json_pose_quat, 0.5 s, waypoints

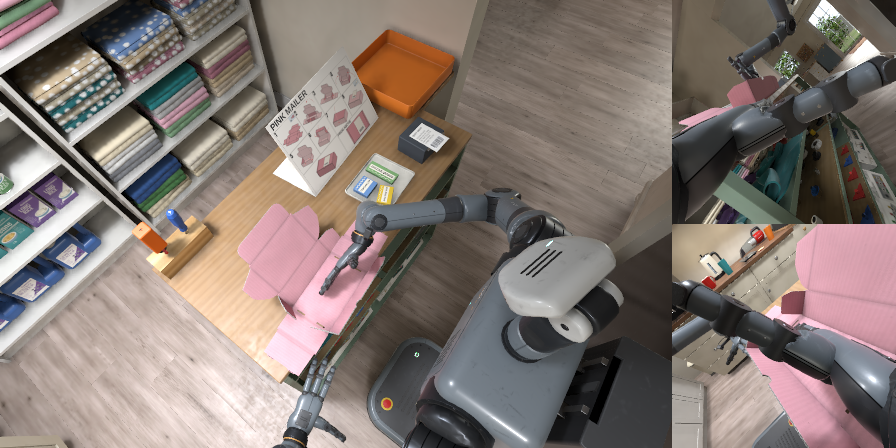R 391 -26 922, -72 50 -49, 68 66 -32, 96, tips 124 2 32, 33 142 97, 6 153 102, -22 145 97. L 340 250 761, 31 -48 -82, -13 84 -53, 96, tips 124 -1 32, 34 -145 94, 6 -152 102, -22 -144 97. Base. Camera 181 250 1970, 32 -35 -88, -80 -59 -6
{"right": {"position": [0.391, -0.026, 0.922], "rotation": [0.502, -0.409, -0.760, -0.058], "gripper": 0.096, "thumb": [0.124, 0.002, 0.032], "index": [0.033, 0.142, 0.097], "middle": [0.006, 0.153, 0.102], "ring": [-0.022, 0.145, 0.097]}, "left": {"position": [0.340, 0.250, 0.761], "rotation": [0.136, -0.105, 0.948, -0.266], "gripper": 0.096, "thumb": [0.124, -0.001, 0.032], "index": [0.034, -0.145, 0.094], "middle": [0.006, -0.152, 0.102], "ring": [-0.022, -0.144, 0.097]}, "base": [0.000, 0.000, 0.000]}

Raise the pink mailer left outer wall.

{"right": {"position": [0.393, -0.027, 0.912], "rotation": [0.524, -0.418, -0.741, -0.031], "thumb": [0.124, 0.001, 0.031], "index": [0.033, 0.142, 0.098], "ring": [-0.022, 0.148, 0.093]}, "left": {"position": [0.386, 0.255, 0.795], "rotation": [0.189, -0.029, 0.952, -0.240], "index": [0.034, -0.143, 0.096], "ring": [-0.022, -0.145, 0.096]}, "base": [0.000, 0.000, -0.001]}
